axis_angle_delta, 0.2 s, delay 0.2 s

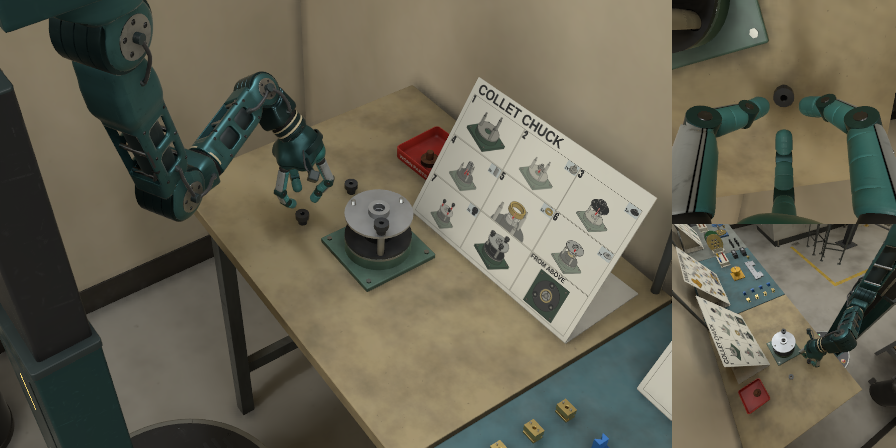R 429 91 919, 0 0 -100, -68 73 0, 34, tips 0 -25 152, 22 13 152, -21 12 152. Base. Camera -266 -998 2101, 41 58 -70, 81 -59 -1

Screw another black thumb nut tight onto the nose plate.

position: 0.0 0.2 -0.4; rotation: -0.15 -0.13 0.98 0.4; gripper: 3.4; thumb: 0.0 0.1 -0.1; index: -0.1 0.0 0.0; middle: 0.0 0.0 0.0
base: 0.0 0.0 0.0
